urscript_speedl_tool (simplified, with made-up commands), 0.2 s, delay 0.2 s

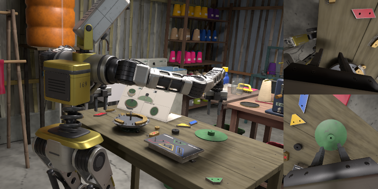R 405 402 1413, 0 100 0, 100 0 -5, 42. L -207 437 1493, 0 100 0, 77 0 64, 49. Base. Camera 534, 1 22 97, 100 -6 0

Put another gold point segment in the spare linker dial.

right: speedl(in_tool([0.000, 0.000, 0.000, 0.00, 0.00, 0.00]), a=5)
right: rq_move(158)
left: speedl(in_tool([0.267, -0.051, 0.026, 0.03, -0.01, 0.08]), a=5)
left: rq_move(142)
set_base([0.000, 0.000, 0.00])
